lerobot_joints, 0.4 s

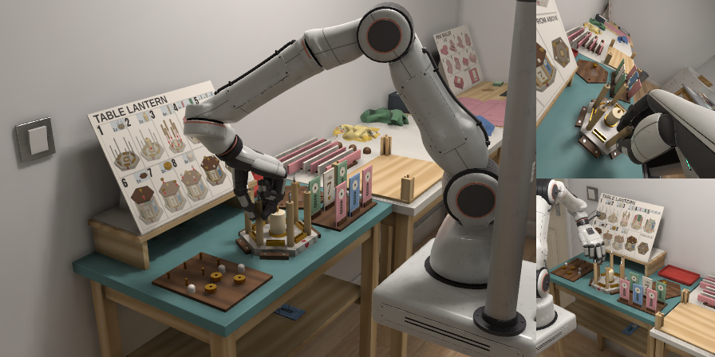R joints -25 24 98 -60 104 111, 541 88 112, 2 -4 -100, -34 -94 3, 6, tips 21 51 176, 34 83 178, 9 75 177, -14 59 81, -30 59 76. Torso joints 479. Base. Camera -338 1160 720, 58 -73 -35, -79 -61 -3
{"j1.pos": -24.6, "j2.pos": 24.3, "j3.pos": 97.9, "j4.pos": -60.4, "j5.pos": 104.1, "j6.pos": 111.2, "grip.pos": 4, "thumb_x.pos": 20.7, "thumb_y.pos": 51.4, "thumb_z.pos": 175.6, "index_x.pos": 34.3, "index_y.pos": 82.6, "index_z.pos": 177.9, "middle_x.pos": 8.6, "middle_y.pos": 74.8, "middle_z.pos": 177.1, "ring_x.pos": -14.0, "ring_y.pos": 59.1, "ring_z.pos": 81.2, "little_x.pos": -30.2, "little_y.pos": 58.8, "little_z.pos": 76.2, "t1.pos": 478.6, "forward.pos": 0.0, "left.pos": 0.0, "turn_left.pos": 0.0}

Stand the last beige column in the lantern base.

{"j1.pos": -24.8, "j2.pos": 24.1, "j3.pos": 98.3, "j4.pos": -60.6, "j5.pos": 103.7, "j6.pos": 110.7, "grip.pos": 8, "thumb_x.pos": 20.4, "thumb_y.pos": 48.8, "thumb_z.pos": 175.8, "index_x.pos": 34.4, "index_y.pos": 85.5, "index_z.pos": 178.1, "middle_x.pos": 8.6, "middle_y.pos": 77.5, "middle_z.pos": 177.3, "ring_x.pos": -14.2, "ring_y.pos": 59.4, "ring_z.pos": 80.4, "little_x.pos": -29.3, "little_y.pos": 58.7, "little_z.pos": 76.7, "t1.pos": 478.7, "forward.pos": 0.0, "left.pos": 0.0, "turn_left.pos": 0.0}
